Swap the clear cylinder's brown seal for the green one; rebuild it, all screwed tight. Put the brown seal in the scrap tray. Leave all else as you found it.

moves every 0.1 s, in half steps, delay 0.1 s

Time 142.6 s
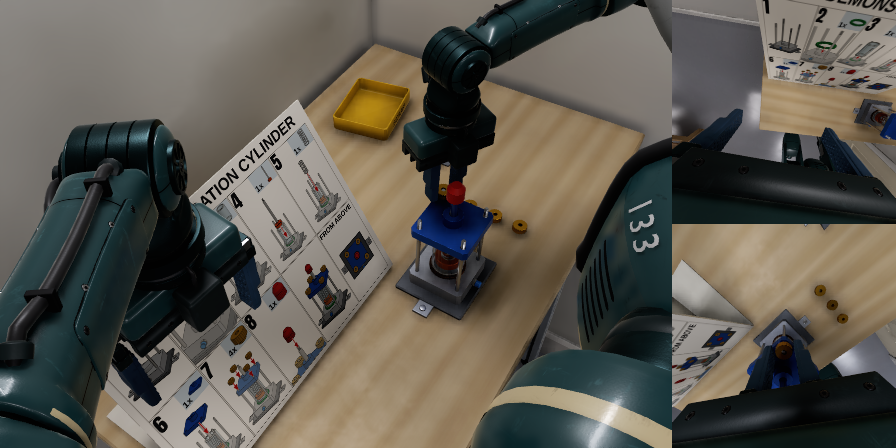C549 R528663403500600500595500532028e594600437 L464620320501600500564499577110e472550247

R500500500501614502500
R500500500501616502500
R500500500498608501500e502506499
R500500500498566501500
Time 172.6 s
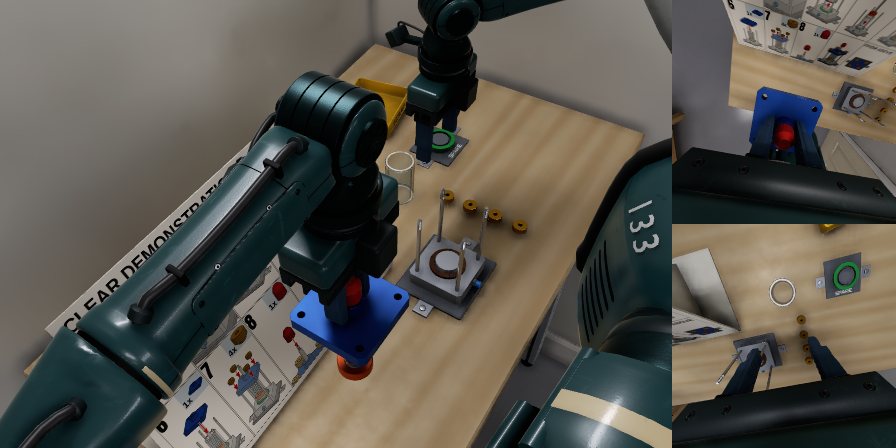C549 R530657416499600500557500582066e602596439 L496623332500600500557500582027e456577269

R515506376
R496514391
R487528419
R488562454
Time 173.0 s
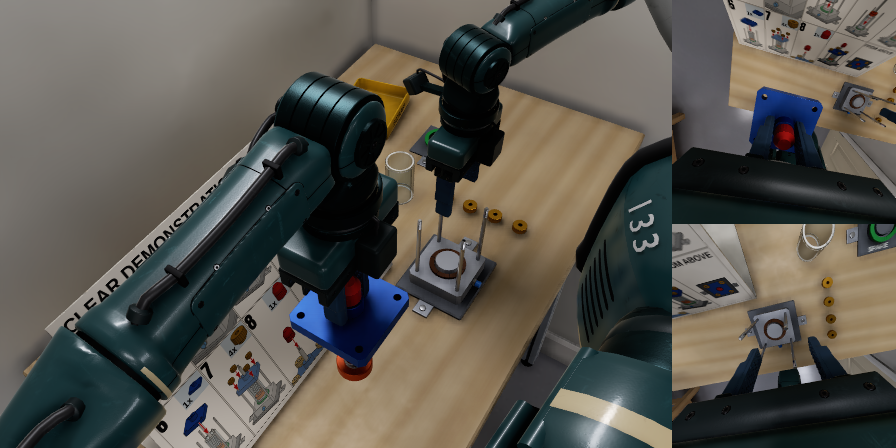C549 R531659395500600500557500582066e595598438 L496623332500600500557500582027e456577269

R495594483e481542491
R499602496e492540492
R498592501e496542491
R500570500
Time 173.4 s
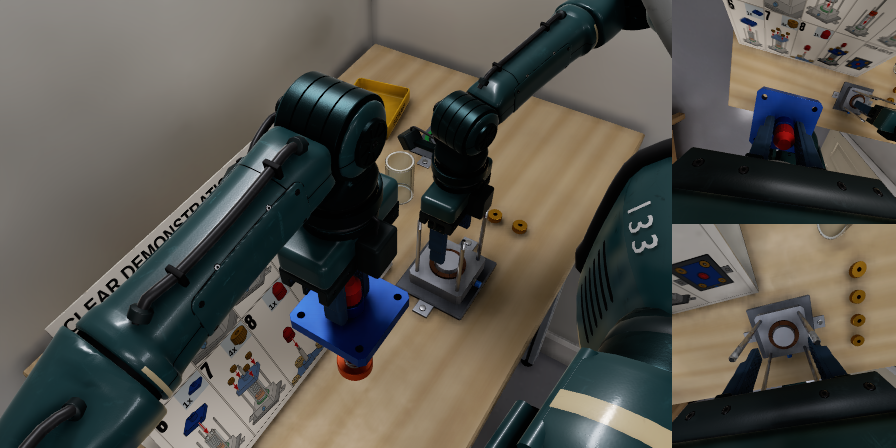C549 R530679391500600500557500582066e589606436 L496623332500600500557500582027e456578269

R502548499
R500522500
R500506500
R500500500
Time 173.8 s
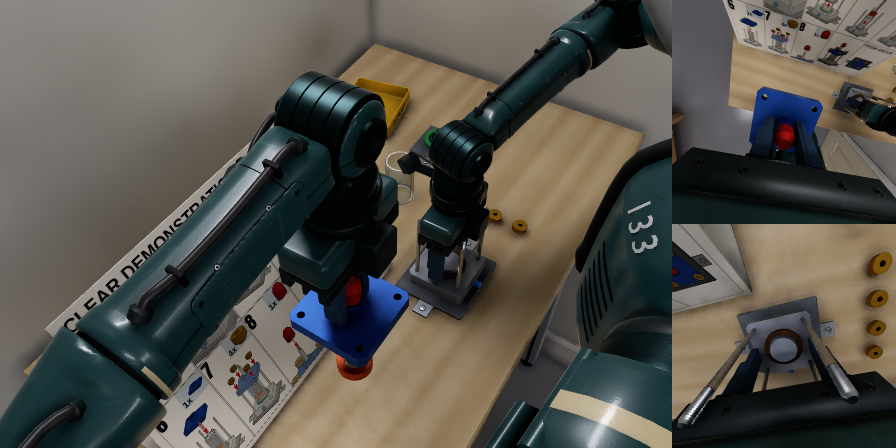C549 R530688391500600500557500582066e588612434 L496623332500600500557500582027e456578269

hold
R500500500
R500504500
R500510500
R500512500
R500510500
